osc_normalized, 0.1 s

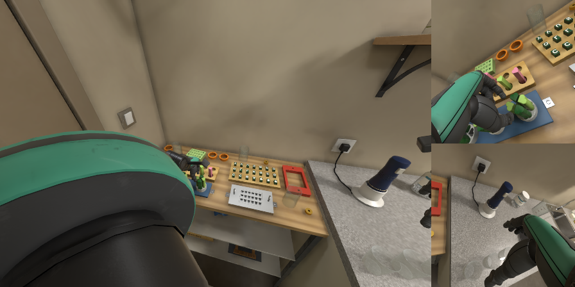R 562 -93 300, 0 0 -100, 100 0 0, 96, tips 15 -12 123, 21 106 124, 4 106 125, -13 107 122, -28 104 102. L 288 498 98, 7 -3 -100, -75 -66 -4, 18, tips 15 -23 125, 15 -69 126, 6 -44 67, -10 -42 60, -22 -40 55. Base. Head 51 34. Camera 59 69 611, 52 64 -57, 78 -63 -1

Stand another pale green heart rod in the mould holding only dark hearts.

[0.000, 0.000, 0.000, 0.000, 0.000, 0.000, -1.00, 0.000, 0.000, 0.000, 0.000, 0.000, 0.000, 0.000, 0.000, 0.000, 0.000, 0.000, 0.000, 0.000, 0.000, 0.000, 0.028, 0.029, 0.027, 0.010, 0.011, -0.082, 0.48, 0.000, 0.000, 0.000, 0.000, 0.000, 0.000, 0.000, -0.001, 0.006, 0.000, 0.001, 0.007, 0.000, 0.000, 0.000, 0.000, 0.000, 0.000, 0.000, 0.000]
